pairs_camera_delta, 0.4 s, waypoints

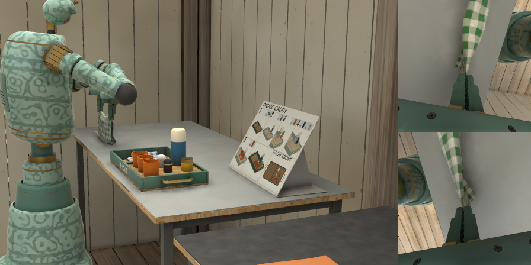R -409 -72 2594, -12 96 27, 92 0 40, 2. L -501 -115 2812, -3 100 3, -93 -2 -38, 2. Base. Camera 556, 0 -98 -19

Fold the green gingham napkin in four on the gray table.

R: position x=+15 y=+6 z=+8 rotation rx=-0.5 ry=-0.4 rz=+1.9 grip=-2 | L: position x=+15 y=+6 z=+7 rotation rx=-1.0 ry=-0.2 rz=+1.6 grip=-2
